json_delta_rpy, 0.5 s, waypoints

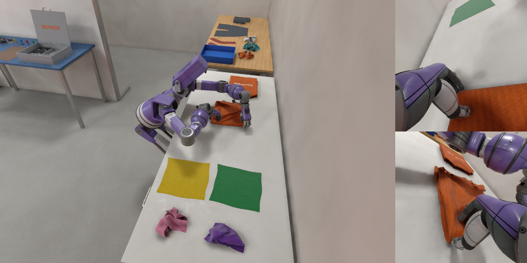R 416 9 827, 5 9 -99, 50 86 10, 42, tips 15 18 125, 21 75 126, 3 75 126, -12 76 122. L 637 45 827, -9 12 -99, -58 80 15, 41, tips 15 -19 124, 21 -75 125, 4 -75 125, -13 -75 121. Base. Camera 731 -1396 1956, -23 72 -66, 95 32 2

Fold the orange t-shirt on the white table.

{"right": {"position": {"x": -0.1, "y": 0.0, "z": -4.4}, "thumb": {"thumb_x": 0.1, "thumb_y": 0.3, "thumb_z": 0.0}, "index": {"index_x": 0.0, "index_y": 0.1, "index_z": 0.0}, "middle": {"middle_x": 0.0, "middle_y": 0.1, "middle_z": 0.0}, "ring": {"ring_x": 0.0, "ring_y": -0.4, "ring_z": 0.0}}, "left": {"position": {"x": -1.0, "y": 0.9, "z": -5.6}, "thumb": {"thumb_x": 0.1, "thumb_y": 0.2, "thumb_z": 0.0}, "index": {"index_x": 0.0, "index_y": -0.1, "index_z": 0.0}, "middle": {"middle_x": 0.0, "middle_y": -0.1, "middle_z": 0.0}, "ring": {"ring_x": 0.0, "ring_y": -0.1, "ring_z": 0.0}}}
